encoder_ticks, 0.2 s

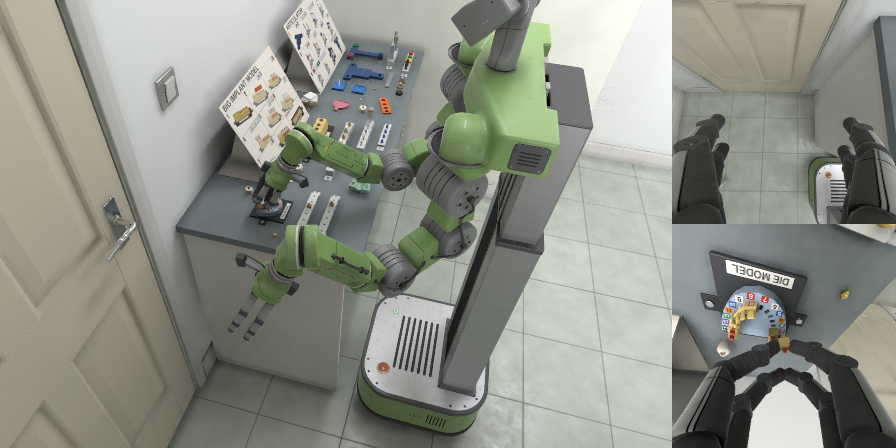R joints -27 7 40 77 136 116 61, 596 40 75, 48 14 -87, -27 96 0, 7, tips 18 -10 146, 18 12 146, -18 6 146, -18 -5 146. L joints 47 -11 73 78 127 165 163, 443 460 180, 46 0 -89, 0 -100 0, 126, tips 18 74 147, 18 -74 147, -18 -74 147, -18 74 147. Torso joints 620. Base. Camera 134 1037 1085, 16 -68 -71, -97 -26 3
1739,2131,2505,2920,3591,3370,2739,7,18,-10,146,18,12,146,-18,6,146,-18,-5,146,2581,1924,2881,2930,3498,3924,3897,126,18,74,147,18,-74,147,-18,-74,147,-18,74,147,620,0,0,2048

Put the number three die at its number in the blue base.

1766,2129,2492,2930,3640,3357,2755,0,18,2,140,18,-7,138,-18,-13,136,-18,15,136,2581,1923,2881,2930,3498,3924,3897,126,18,74,147,18,-74,147,-18,-74,147,-18,74,147,620,0,0,2048
